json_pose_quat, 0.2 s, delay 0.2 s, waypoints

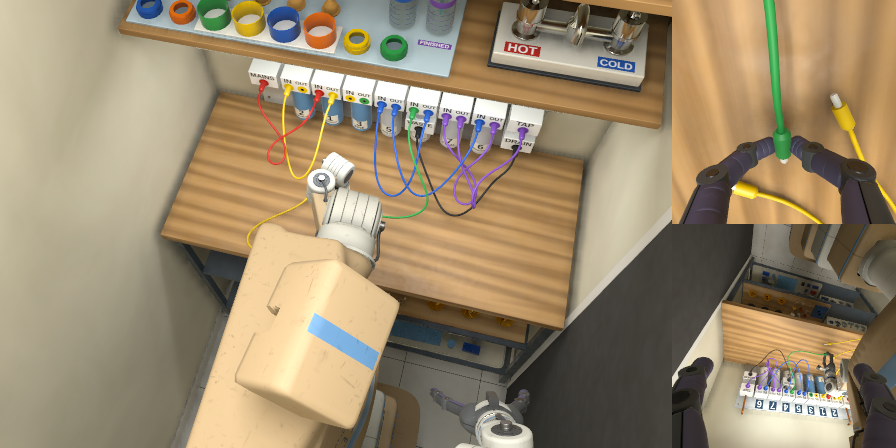R 297 36 536, -10 47 -87, -98 -21 0, 126, tips 0 -74 146, 0 74 147. L -109 564 43, -7 3 -100, -8 -100 -2, 9, tips 0 12 145, 0 -14 146. Base. Camera 170 -195 1622, -15 41 -90, 97 24 -6
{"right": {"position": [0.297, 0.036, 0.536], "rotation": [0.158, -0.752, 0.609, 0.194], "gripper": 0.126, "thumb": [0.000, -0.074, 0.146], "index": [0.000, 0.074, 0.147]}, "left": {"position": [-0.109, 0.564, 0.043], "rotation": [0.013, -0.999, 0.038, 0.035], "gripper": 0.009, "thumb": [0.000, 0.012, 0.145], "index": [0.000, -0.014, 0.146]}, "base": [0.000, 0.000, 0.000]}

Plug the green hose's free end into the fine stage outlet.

{"right": {"position": [0.297, 0.038, 0.536], "rotation": [0.161, -0.752, 0.609, 0.196]}, "left": {"position": [-0.106, 0.591, 0.118], "rotation": [0.054, -0.957, 0.281, 0.042], "gripper": 0.000, "thumb": [0.000, -0.011, 0.132], "index": [0.000, 0.022, 0.125]}, "base": [-0.001, 0.000, 0.000]}
